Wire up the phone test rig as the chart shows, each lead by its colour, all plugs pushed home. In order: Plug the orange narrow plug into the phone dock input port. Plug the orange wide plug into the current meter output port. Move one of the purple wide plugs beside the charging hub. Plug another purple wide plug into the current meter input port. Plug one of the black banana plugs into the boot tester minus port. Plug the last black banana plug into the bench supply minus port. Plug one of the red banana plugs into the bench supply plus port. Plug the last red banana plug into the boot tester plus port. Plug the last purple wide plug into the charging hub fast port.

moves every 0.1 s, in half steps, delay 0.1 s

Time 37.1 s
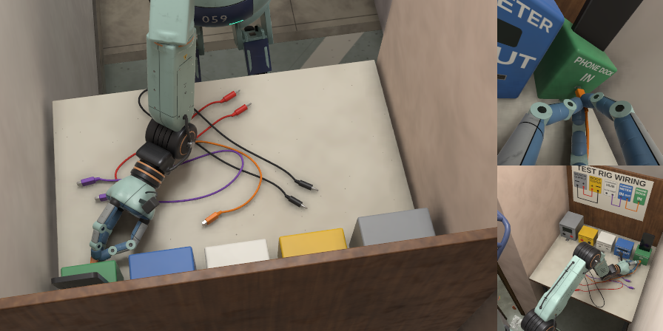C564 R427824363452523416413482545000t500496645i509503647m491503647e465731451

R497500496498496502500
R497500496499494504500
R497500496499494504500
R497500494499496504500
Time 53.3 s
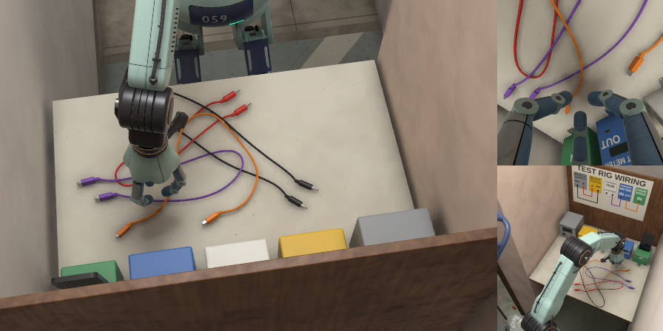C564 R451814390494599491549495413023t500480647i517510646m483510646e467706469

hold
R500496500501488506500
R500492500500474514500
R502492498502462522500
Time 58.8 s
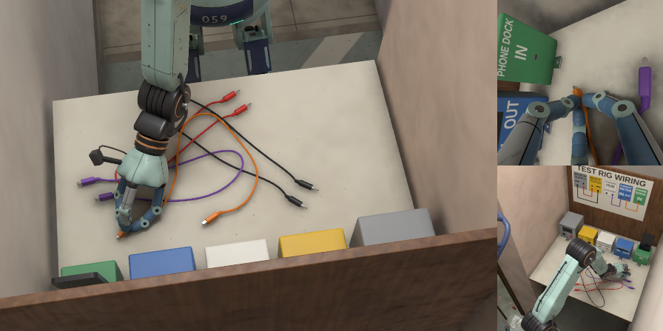C564 R437831380470565430524576560004t500491646i510505647m490504646e465713463

R500488500
R500478498
R500470500
R500464500
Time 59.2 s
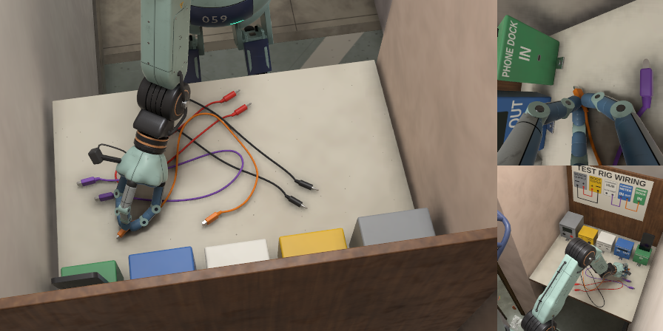C564 R437828380470565430524576560003t500493645i510504647m490504646e465710465

R500464500
R500476500
R500492500
hold
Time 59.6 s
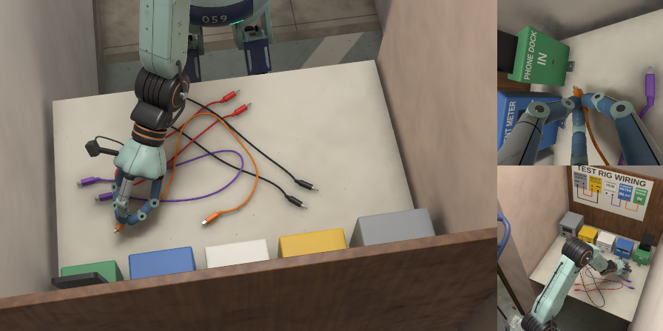C564 R437822380471565430524576560003t500493645i510504647m490504646e466707468

hold
R500490500502494514500
R498482498505488528500
R493482497509484541500
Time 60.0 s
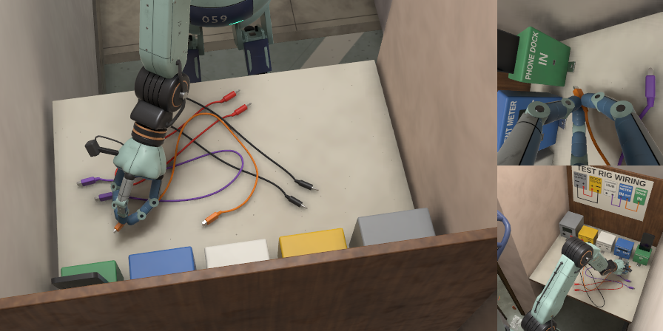C564 R437820380468563430517577562003t500493645i510504647m490504646e467706469

R489486496511480549500
R487488494513478551500
R484492493513478552500
R484496491511478553500
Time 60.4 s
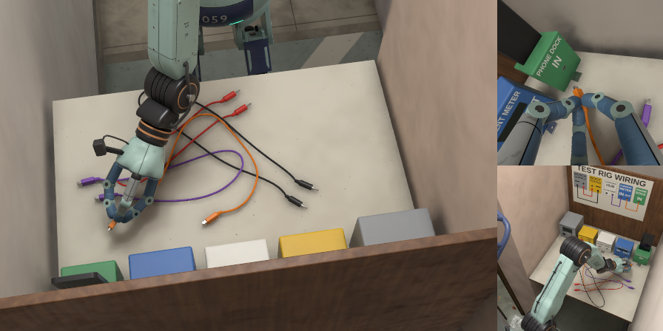C564 R434817379459557429485572567003t500493645i510504647m490504646e468707468

R484498491511478551500
R484502489511478553500
R484504489511478553500
R483508487511478553500
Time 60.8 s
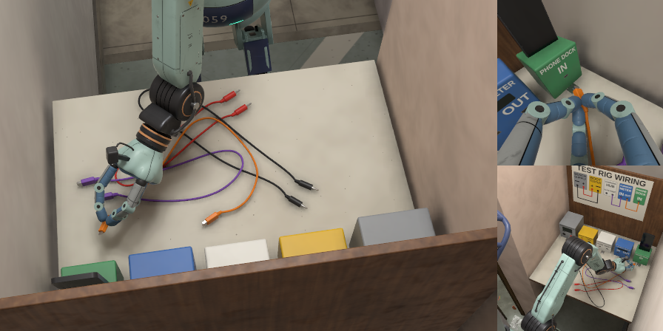C564 R430817376450544425444550567003t500493645i510504647m490504646e468713463

R483508487511478553500
R485512484513478551500
R484516480513478551500
R488520476511478553500
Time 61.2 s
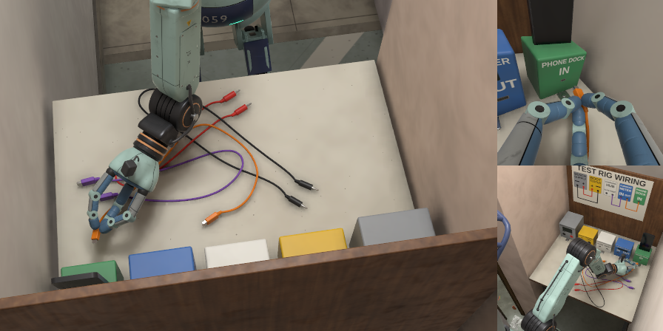C564 R427818373448531420420517558003t500493645i510504647m490504646e466721457

R491526471511478551500
R493526473509482539500
R496522478505488528500
R500514488502494514500
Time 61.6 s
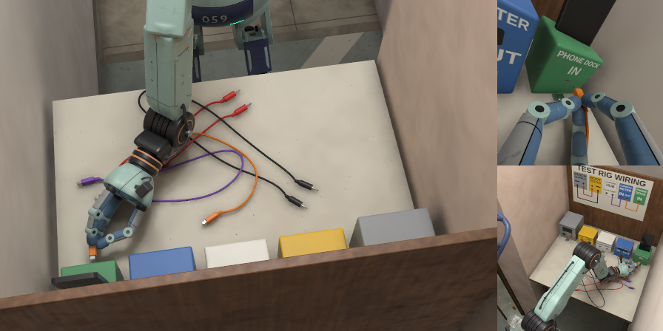C564 R425823367452521415412485546003t500493645i510504647m490504646e463731452

R502506498501498504500
hold
R500500500
hold
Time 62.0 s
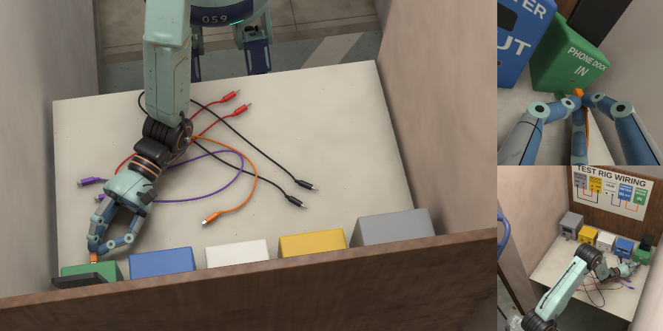C564 R425824366452519414412481544003t500493645i510504647m490504646e463732451

hold
R501500496
R503500491502502498500
R504502489502504498500
R505502491502504498500
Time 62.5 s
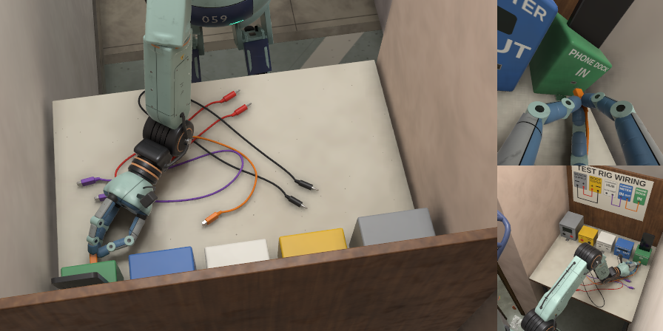C564 R426824364451520415413482546003t500493645i510504647m490504646e464732451

R503502491
R501500494500502500500
R501500496
R501500496
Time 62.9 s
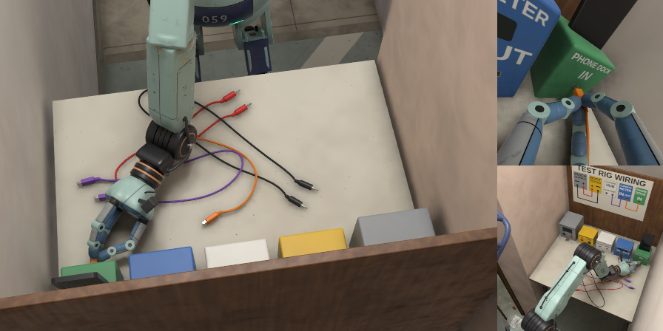C564 R426825363450521416414482547003t500493645i510505647m490504646e465732451

R501500496
R501500496
hold
hold
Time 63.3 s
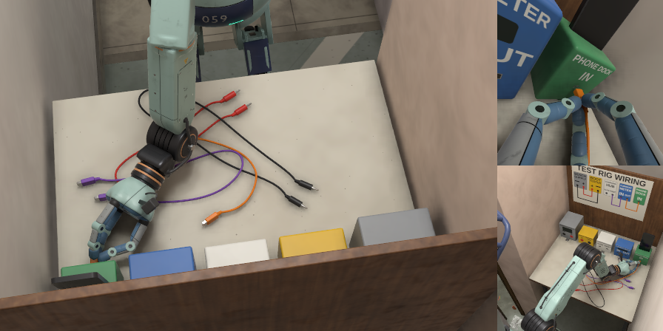C564 R426825363450521416414482547003t500493645i510505647m490504646e465732451

R498500498500496502500t500504498i490495494m510496495
R498500498499494504500t500509495i485492490m516493491
R497500496499494504500t500511494i481490488m519491489
R497500496499494504500m519491488
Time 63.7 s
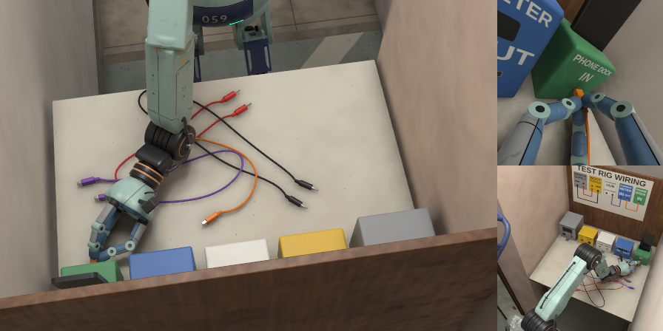C564 R426825363452519414413480544001t500495645i509504646m491504646e464733450

R497500494
R499500494500496502500
R499498492
R498498490
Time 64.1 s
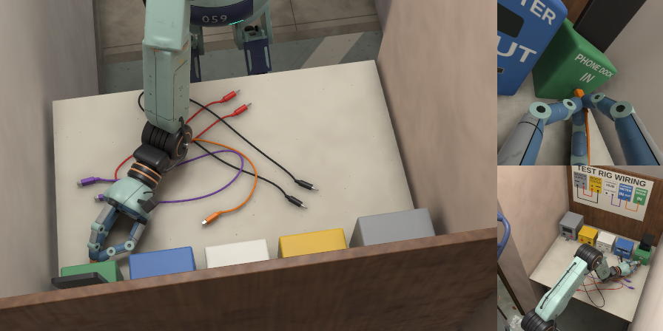C564 R426825362454519413412479542001t500495644i509505646m490504646e463733450

R500498490
R502498489
R500498490
hold
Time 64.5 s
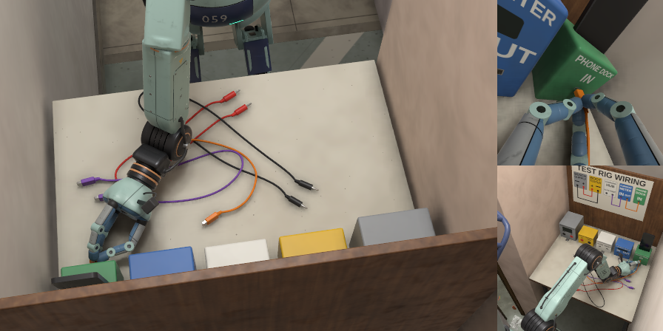C564 R426825362454519413412479542000t500496644i509505646m490504646e463733450

hold
Rt500511493i479488486m521489486
Rt500512493i479488485m522489485
R500500488
R500500486
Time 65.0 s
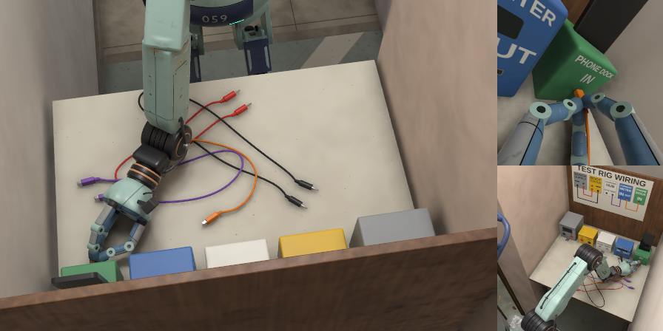C564 R426825362454519413412479542000t500496644i509505646m490504646e463734450

R500498486t500511493
R499498484
hold
hold
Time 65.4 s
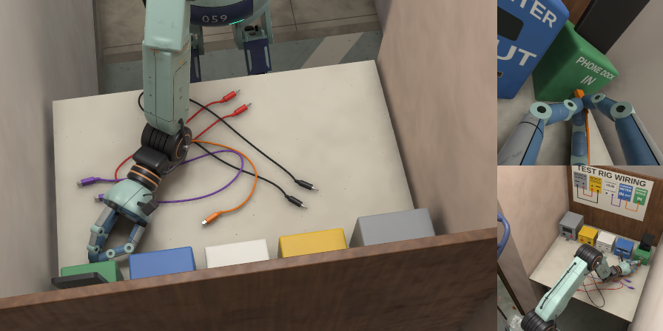C564 R426825361454519413412479542000t500497644i509505646m490504646e463734450

R498498490
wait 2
R497498494
R496498501
R496498503
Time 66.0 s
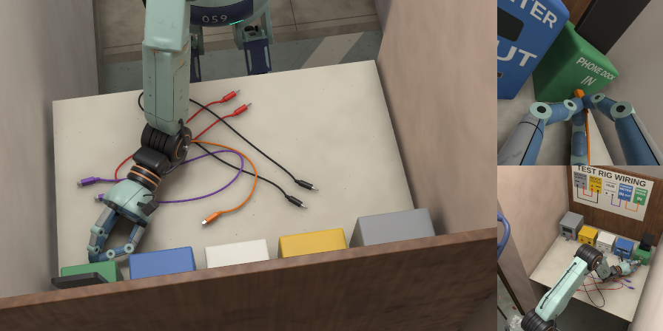C564 R426825361454519413412479542000t500496644i509505646m490503646e463734450

R497498505t500510494i481489487m520491487
Rt500506497i485492491m515494492
R498500502t500502499i491496495m510497495
Rt500501500i493498497m508499497
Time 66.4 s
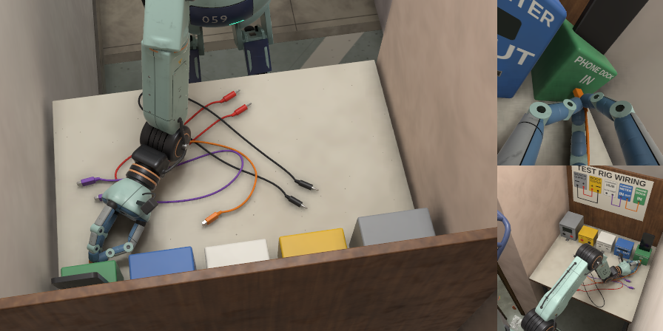C564 R426825362454519413412479542001t500495645i510504647m491502646e463733450

hold
Rt500502499
Rt500498500i496499497m504501498
R500500498t500491501i502503499m497505499
R499498496t500487501i507506499m493507500
Rt500488501i507506500m492508501
Rm493507502
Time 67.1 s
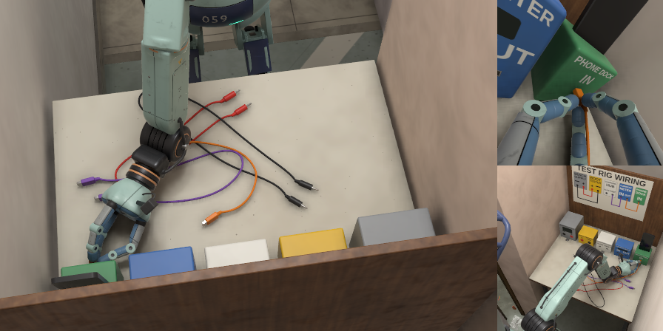C564 R425824361454519413412479542014t500484646i513507646m487506646e463733450

Rm495505501
Rm498502500
R500498502m500500499
R501494508m501499500
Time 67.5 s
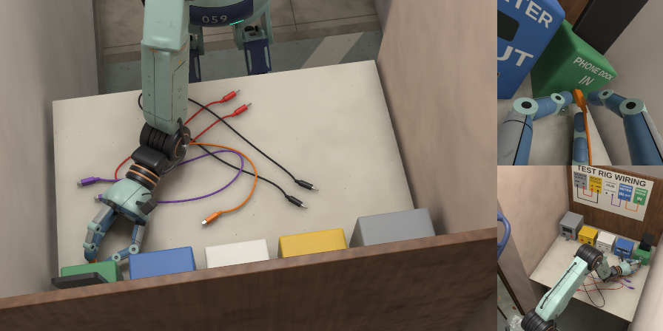C564 R425824361454519413412479542025t500480646i517510646m482511647e463733450

R503492516m501499500
R503492528
R505492538m502500500
R506492546
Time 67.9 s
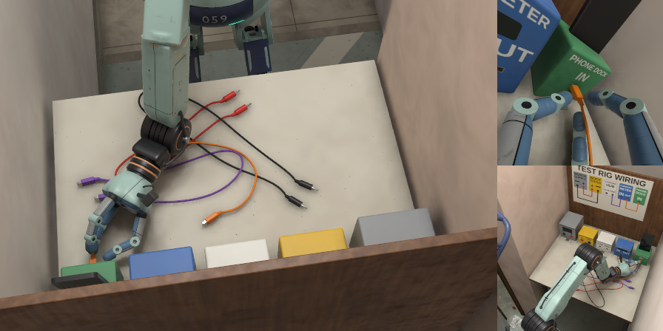C564 R426823367454519413412479542025t500480646i518510646m481510647e463730452

R506492544
R503496528m502501499
Rm502501499
hold
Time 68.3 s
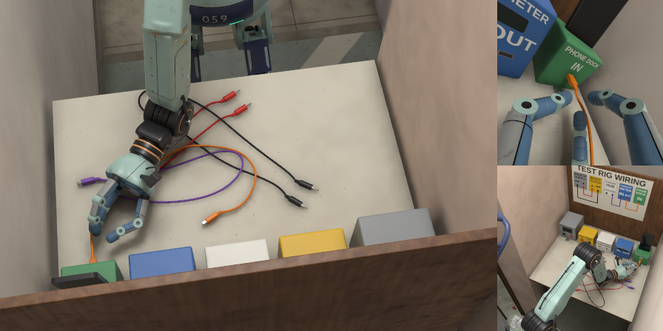C564 R427821373454519413412479542024t500480646i518510646m483510647e463727453

hold
R507490507496506489500
R517482513492512475500
R534480518489518463500m499500500
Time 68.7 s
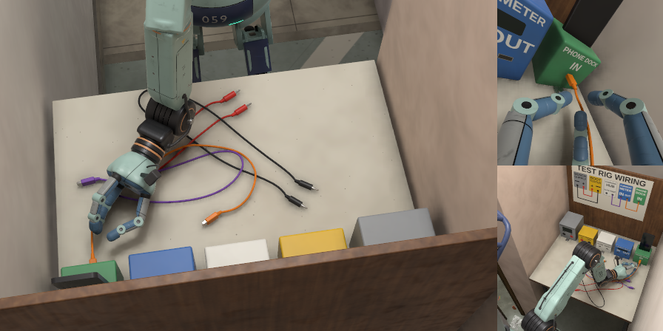C564 R428820374452520414412488546023t500480646i517510646m484510646e465725455

R548482520488522455500
R560484518488524453500
R566486519486524454500
R570488518485524452500
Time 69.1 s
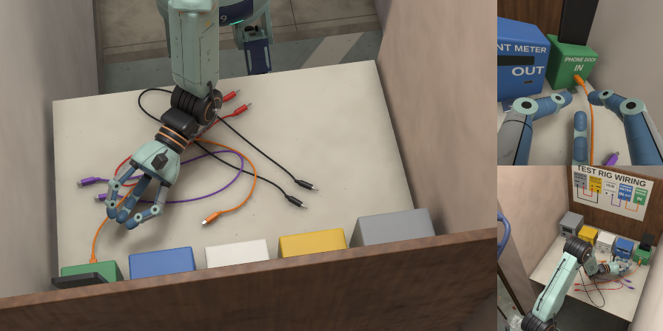C564 R440816379447529421423522560024t500480646i517510646m483510646e475717459

R572492516488522453500
R573494513488522453500
R573496513488524453500
R573500513485524452500
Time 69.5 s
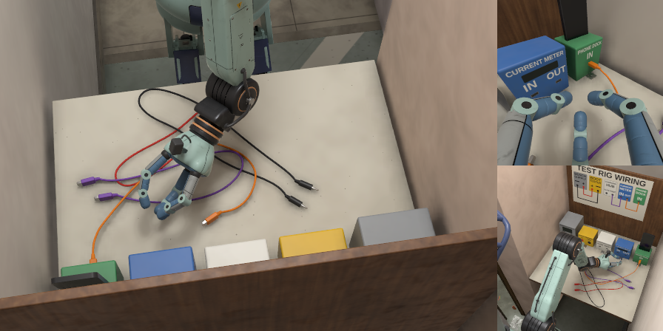C564 R456816383446541427447551568024t500480646i517510646m483510646e484711465

R571502514485522452500
R571502512488522453500
R569504510488522453500
R567508509487524451500
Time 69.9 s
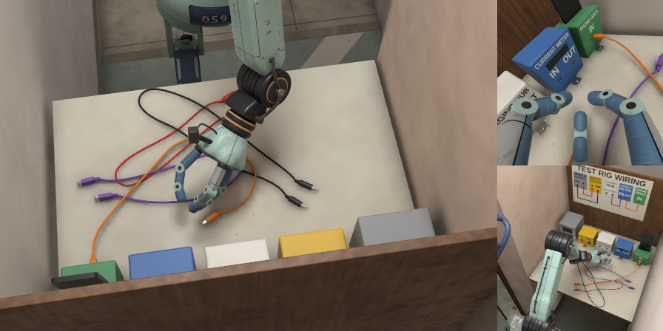C564 R470816385450551430477570568024t500480646i517510646m483510646e489708468

R564512507487524451500
R556518504488522453500
R545522502488522455500
R528522499490516465500
